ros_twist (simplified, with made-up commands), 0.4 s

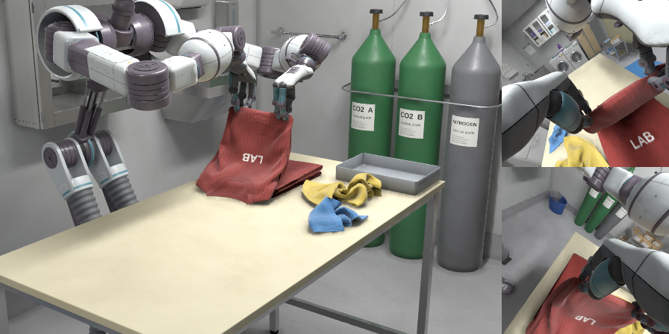R 453 190 250, 0 -17 -99, 0 99 -17, 1, tips 21 45 153, 31 65 154, 6 69 154. L 632 188 248, 0 -18 -98, 1 98 -18, 2, tips 23 -42 154, 29 -65 154, 6 -63 155. Base. Camera 1884 -1712 764, -56 77 -29, 81 59 0

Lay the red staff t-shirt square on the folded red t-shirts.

right_twist: {linear: {x: -0.001, y: 0.061, z: -0.008}, angular: {x: -0.08, y: 0.00, z: 0.00}}
right_gripper: {position: 0.000}
right_thumb: {thumb_x: 0.000, thumb_y: 0.000, thumb_z: 0.000}
right_index: {index_x: 0.000, index_y: 0.000, index_z: 0.000}
right_middle: {middle_x: 0.000, middle_y: 0.000, middle_z: 0.000}
left_twist: {linear: {x: -0.001, y: 0.061, z: -0.009}, angular: {x: -0.07, y: -0.01, z: 0.00}}
left_gripper: {position: 0.000}
left_thumb: {thumb_x: 0.000, thumb_y: 0.000, thumb_z: 0.000}
left_index: {index_x: 0.000, index_y: 0.000, index_z: 0.000}
left_middle: {middle_x: 0.000, middle_y: 0.000, middle_z: 0.000}
cmd_vel: {linear: {x: 0.000, y: 0.000}, angular: {z: 0.000}}
